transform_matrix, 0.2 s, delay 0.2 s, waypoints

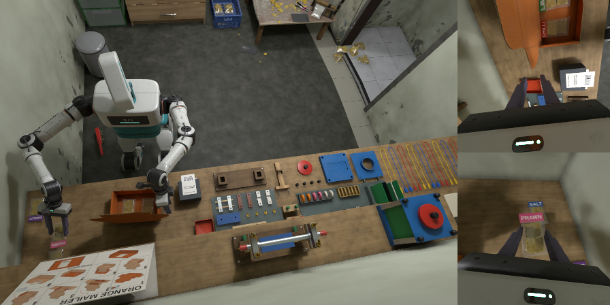R 688 -328 872, 64 -12 -76, -16 -99 3, 58. L 628 212 1023, 27 9 -96, -96 -2 -28, 36. Base. Camera 885 339 2326, -37 13 -92, 8 99 10
right matrix: 0.752 -0.155 0.641 0.688 -0.098 -0.987 -0.124 -0.328 0.652 0.031 -0.757 0.872; gripper: 0.058
left matrix: 0.048 -0.961 0.274 0.628 -0.996 -0.024 0.087 0.212 -0.077 -0.277 -0.958 1.023; gripper: 0.036
base: 0.000 0.000 0.000

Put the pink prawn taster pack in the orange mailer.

right matrix: 0.774 -0.173 0.609 0.658 -0.123 -0.985 -0.123 -0.233 0.621 0.021 -0.784 0.893
left matrix: 0.047 -0.961 0.272 0.628 -0.996 -0.024 0.087 0.211 -0.077 -0.275 -0.958 1.022
